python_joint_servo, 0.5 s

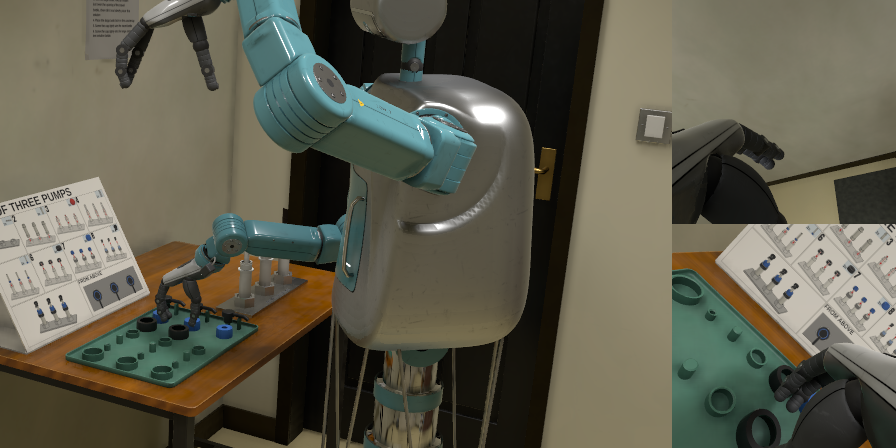R joints 1 18 -9 105 -9 -71 45, 434 -309 47, 0 0 -100, 87 -49 0, 48, tips 15 15 125, 22 78 126, 4 78 125. L joints 114 44 -55 106 83 -114 56, 433 224 605, 0 0 -100, -100 0 0, 96, tips 15 12 123, 21 -106 124, 4 -106 125. Torso joints 370. Base. Camera 357 1535 761, -13 -96 -26, -99 11 7
right.servo_j([0.024, 0.307, -0.165, 1.832, -0.153, -1.240, 0.790])
right.gripper.move(0.048)
right.move_thumb(0.015, 0.015, 0.125)
right.move_index(0.022, 0.078, 0.126)
right.move_middle(0.004, 0.078, 0.125)
left.servo_j([1.989, 0.775, -0.968, 1.844, 1.452, -1.994, 0.978])
left.gripper.move(0.096)
left.move_thumb(0.015, 0.012, 0.123)
left.move_index(0.021, -0.106, 0.124)
left.move_middle(0.004, -0.106, 0.125)
torso.move(0.370)
base.move(0.000, 0.000, 0.000)

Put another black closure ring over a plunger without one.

right.servo_j([0.017, 0.301, -0.166, 1.800, -0.163, -1.202, 0.798])
right.gripper.move(0.049)
